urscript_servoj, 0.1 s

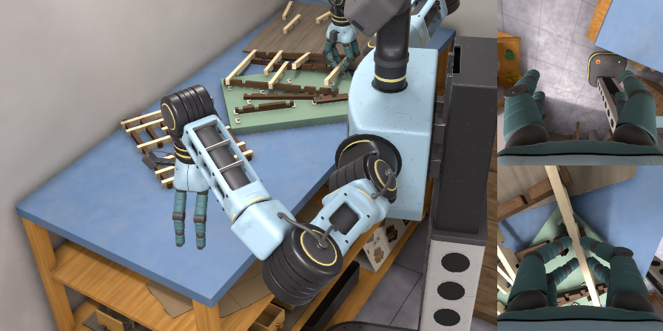R joints 65 118 -82 94 -79 75 0, 237 -642 865, 0 0 -100, -91 43 0, 9, tips 18 -18 131, 19 7 128, -19 18 131, -19 -8 128. L joints 140 79 -106 119 -64 114 -46, 346 328 1085, -1 0 -100, 0 -100 0, 112, tips 19 65 131, 19 -65 131, -19 -65 131, -19 65 131. Torso joints 626. Base. Camera -15 1228 1911, 23 -77 -60, -97 -24 -6
servoj([1.1377, 2.0625, -1.4397, 1.6357, -1.3777, 1.3028, -0.0005]) # right
rq_move(234) # right
set_thumb([0.018, -0.018, 0.131]) # right
set_index([0.019, 0.007, 0.128]) # right
set_middle([-0.019, 0.018, 0.131]) # right
set_ring([-0.019, -0.008, 0.128]) # right
servoj([2.4456, 1.3749, -1.8462, 2.0686, -1.1233, 1.9962, -0.8025]) # left
rq_move(0) # left
set_thumb([0.019, 0.065, 0.131]) # left
set_index([0.019, -0.065, 0.131]) # left
set_middle([-0.019, -0.065, 0.131]) # left
set_ring([-0.019, 0.065, 0.131]) # left
set_torso([0.626])
set_base([0.000, 0.000, 0.0000])

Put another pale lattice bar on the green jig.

servoj([1.1408, 2.0744, -1.4435, 1.6426, -1.3744, 1.2966, -0.0022]) # right
rq_move(231) # right
set_thumb([0.019, -0.016, 0.131]) # right
set_index([0.019, 0.012, 0.130]) # right
set_middle([-0.020, 0.013, 0.130]) # right
set_ring([-0.019, -0.011, 0.130]) # right
servoj([2.4514, 1.3830, -1.8425, 2.0779, -1.1191, 2.0020, -0.7979]) # left
set_base([0.000, 0.000, 0.0004])
